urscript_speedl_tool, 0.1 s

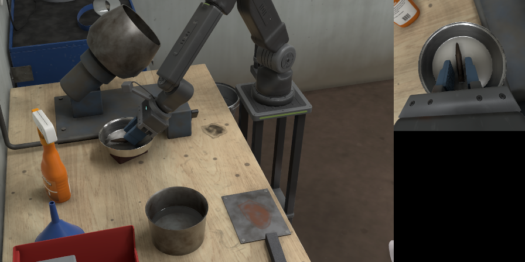R -179 870 1201, -71 70 -7, -10 0 100, 24. Camera 1835, 0 58 81, 100 1 0

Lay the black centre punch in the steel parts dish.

speedl(in_tool([0.000, 0.000, 0.000, 0.00, 0.00, 0.00]), a=5)
rq_move(173)
